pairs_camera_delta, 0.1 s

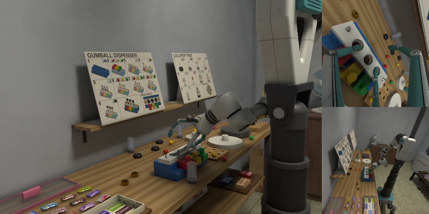R 68 161 1111, -58 58 57, 25 -54 80, 96, tips 0 -56 199, 44 26 199, -48 30 200. Base. Camera 1235, -4 -99 -16

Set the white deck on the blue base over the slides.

position x=+0 y=-1 z=-1 rotation rx=-0.1 ry=-0.2 rz=-0.3 grip=+7 thumb thumb_x=+0 thumb_y=-1 thumb_z=+0 index index_x=+3 index_y=+2 index_z=+0 middle middle_x=-7 middle_y=+1 middle_z=-1 | base forward=+0 left=+0 turn_left=+0.0
